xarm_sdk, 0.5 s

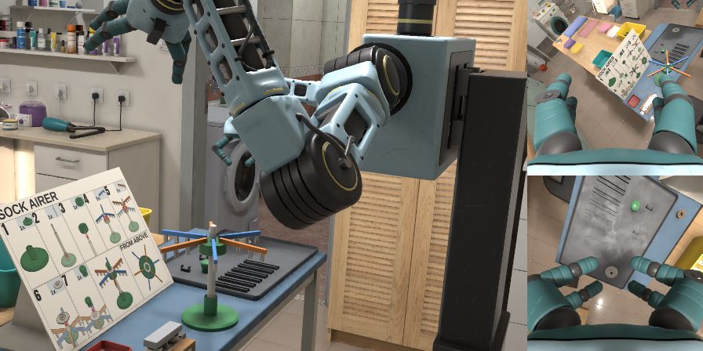R 539 -309 241, -8 18 -98, 90 44 0, 35, tips 19 -26 111, 19 25 111, -19 24 111, -19 -24 111. L 367 379 563, 68 -47 -56, -71 -62 -33, 112, tips 19 66 131, 19 -66 131, -19 -66 131, -19 66 131. Base. Camera -215 1207 614, 40 -89 -22, -91 -42 5
right.set_servo_cartesian([539.3, -308.5, 241.0, 179.8, -11.5, 116.1])
right.set_gripper_position(266)
right.move_thumb(18.6, -26.2, 110.9)
right.move_index(18.6, 24.9, 110.9)
right.move_middle(-18.6, 24.4, 110.8)
right.move_ring(-18.6, -24.4, 110.8)
left.set_servo_cartesian([367.3, 379.1, 563.3, -149.4, -49.0, -72.6])
left.set_gripper_position(850)
left.move_thumb(18.6, 66.1, 131.0)
left.move_index(18.6, -66.1, 131.0)
left.move_middle(-18.6, -66.1, 131.0)
left.move_ring(-18.6, 66.2, 131.0)
base.move(0.0, 0.0, 0.0)

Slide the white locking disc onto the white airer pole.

right.set_servo_cartesian([571.6, -410.7, 220.0, 180.2, -0.5, 114.7])
right.set_gripper_position(283)
right.move_thumb(18.6, -27.2, 111.0)
right.move_index(18.6, 26.8, 111.0)
right.move_middle(-18.6, 26.6, 111.3)
right.move_ring(-18.6, -26.5, 111.3)
left.set_servo_cartesian([367.4, 379.0, 563.2, -149.5, -49.1, -72.6])
